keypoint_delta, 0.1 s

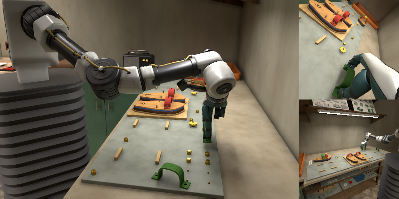R 192 366 761, 0 100 0, 18 0 98, 60, tips 15 6 125, 23 81 125, 6 81 125, -10 41 57, -22 41 52. Base. Camera 429, 0 33 94, 100 1 0

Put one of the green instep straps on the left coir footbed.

R494495517503500516497500486t500509500i500494500m500496499r499501499l500501499 B500500500
